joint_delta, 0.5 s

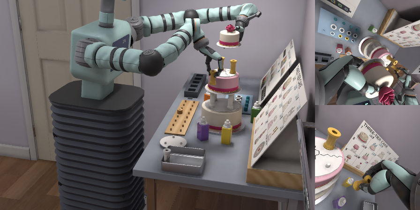R joints 91 40 -57 100 103 -132 133, 543 -66 285, 1 0 -100, 96 -27 1, 13, tips 13 26 104, 18 51 105, 3 52 106. L joints 90 60 -65 42 -86 137 -142, 566 252 366, -27 -96 5, 1 5 100, 54, tips 13 -8 105, 18 -76 106, 3 -75 105. Torso joints 243. Base. Camera 838 -1638 813, -30 87 -39, 95 32 0

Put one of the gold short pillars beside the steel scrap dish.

R312562533543294639352487t500507498i500495499m500495498 L499501501501501500500486t501473495i500515500m501514498
